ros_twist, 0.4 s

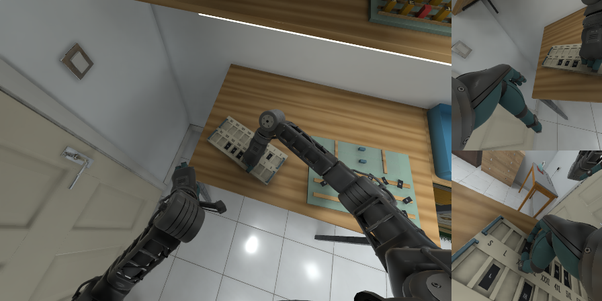R 437 -195 15, 0 0 -100, -64 77 0, 16, tips 17 25 107, 17 67 108, 6 45 63, -10 43 56. L 368 48 179, 0 0 -100, -100 0 0, 96, tips 15 12 123, 21 -106 124, 4 -106 125, -13 -107 122. Base. Head -15 66. Camera 217 -16 756, 39 -11 -92, -27 -96 0

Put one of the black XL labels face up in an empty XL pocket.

right_twist: {linear: {x: 0.000, y: 0.001, z: 0.002}, angular: {x: 0.00, y: 0.00, z: 0.00}}
right_gripper: {position: 0.015}
right_thumb: {thumb_x: 0.004, thumb_y: -0.007, thumb_z: 0.005}
right_index: {index_x: -0.001, index_y: 0.010, index_z: 0.005}
right_middle: {middle_x: 0.000, middle_y: -0.003, middle_z: 0.000}
right_ring: {ring_x: 0.000, ring_y: 0.000, ring_z: 0.000}
left_twist: {linear: {x: 0.000, y: 0.000, z: 0.000}, angular: {x: 0.00, y: 0.00, z: 0.00}}
left_gripper: {position: 0.096}
left_thumb: {thumb_x: 0.000, thumb_y: 0.000, thumb_z: 0.000}
left_index: {index_x: 0.000, index_y: 0.000, index_z: 0.000}
left_middle: {middle_x: 0.000, middle_y: 0.000, middle_z: 0.000}
left_ring: {ring_x: 0.000, ring_y: 0.000, ring_z: 0.000}
cmd_vel: {linear: {x: 0.000, y: 0.000}, angular: {z: 0.000}}
head: {pan: 0.00, tilt: 0.00}
